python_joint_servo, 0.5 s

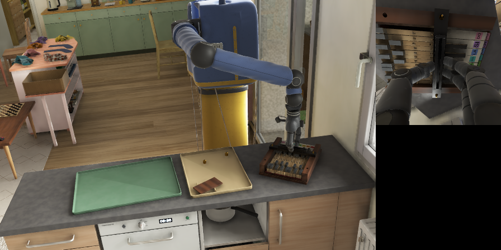R joints 94 -5 -109 86 -69 8 31, 673 257 94, -4 2 -100, -87 50 5, 14, tips 0 -18 176, 15 18 178, -15 19 178. Torso joints 857. Base. Camera 2379 -223 1131, -89 -1 -45, 3 100 -8
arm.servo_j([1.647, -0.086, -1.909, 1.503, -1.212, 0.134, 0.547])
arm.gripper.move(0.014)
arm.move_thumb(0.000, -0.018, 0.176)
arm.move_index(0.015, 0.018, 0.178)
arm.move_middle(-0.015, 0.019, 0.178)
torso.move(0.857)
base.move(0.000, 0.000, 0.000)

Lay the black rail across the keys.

arm.servo_j([1.642, -0.081, -1.909, 1.504, -1.205, 0.128, 0.545])
arm.gripper.move(0.022)
arm.move_thumb(0.000, -0.022, 0.176)
arm.move_index(0.015, 0.022, 0.178)
arm.move_middle(-0.015, 0.023, 0.178)
